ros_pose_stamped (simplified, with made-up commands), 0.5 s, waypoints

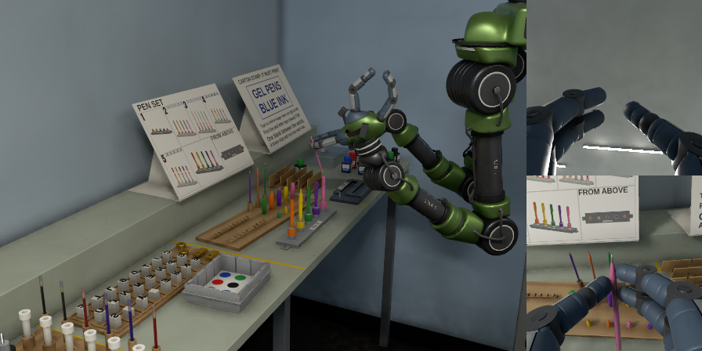R 566 19 1077, 94 -1 -34, 0 -100 3, 3, tips 0 -11 145, 12 10 147, -12 9 147. L 277 387 1348, -22 2 98, 95 23 21, 16, tips 0 17 145, 12 -16 146, -12 -16 147. Base. Camera -95 1711 1545, 42 -85 -30, -90 -44 0
right_pose: {position: {x: 0.5658, y: 0.0190, z: 1.0765}, orientation: {x: 0.820, y: 0.008, z: 0.572, w: 0.012}}
right_gripper: {position: 0.0028}
right_thumb: {thumb_x: 0.0000, thumb_y: -0.0105, thumb_z: 0.1452}
right_index: {index_x: 0.0115, index_y: 0.0096, index_z: 0.1470}
right_middle: {middle_x: -0.0115, middle_y: 0.0092, middle_z: 0.1473}
left_pose: {position: {x: 0.2773, y: 0.3872, z: 1.3477}, orientation: {x: 0.061, y: -0.093, z: -0.618, w: 0.778}}
left_gripper: {position: 0.0160}
left_thumb: {thumb_x: 0.0000, thumb_y: 0.0172, thumb_z: 0.1450}
left_index: {index_x: 0.0115, index_y: -0.0158, index_z: 0.1464}
left_middle: {middle_x: -0.0115, middle_y: -0.0159, middle_z: 0.1466}
base: {forward: 0.0000, left: 0.0000, turn_left: 0.000}

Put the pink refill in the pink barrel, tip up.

right_pose: {position: {x: 0.5440, y: 0.0190, z: 1.0760}, orientation: {x: 0.758, y: 0.006, z: 0.652, w: 0.012}}
right_gripper: {position: 0.0001}
right_thumb: {thumb_x: 0.0000, thumb_y: -0.0078, thumb_z: 0.1442}
right_index: {index_x: 0.0115, index_y: 0.0071, index_z: 0.1465}
right_middle: {middle_x: -0.0115, middle_y: 0.0067, middle_z: 0.1466}
left_pose: {position: {x: 0.2768, y: 0.3872, z: 1.3478}, orientation: {x: 0.061, y: -0.093, z: -0.618, w: 0.778}}
left_thumb: {thumb_x: 0.0000, thumb_y: 0.0174, thumb_z: 0.1451}
left_index: {index_x: 0.0115, index_y: -0.0161, index_z: 0.1465}
left_middle: {middle_x: -0.0115, middle_y: -0.0161, middle_z: 0.1467}
base: {forward: 0.0001, left: 0.0000, turn_left: 0.000}
